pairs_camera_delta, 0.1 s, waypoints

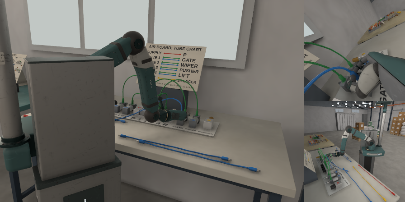R 167 67 1284, 27 -3 96, 95 18 -27, 1, tips 19 35 105, 19 58 108, 6 45 63. Base. Camera 502, 4 -96 -29

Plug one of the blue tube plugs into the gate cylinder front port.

position x=-2 y=+5 z=-5 rotation rx=-2.3 ry=-0.4 rz=+0.9 grip=-1 thumb thumb_x=+1 thumb_y=+16 thumb_z=-8 index index_x=+2 index_y=-15 index_z=-10 middle middle_x=+0 middle_y=-1 middle_z=+0 | base forward=+0 left=+0 turn_left=+0.0
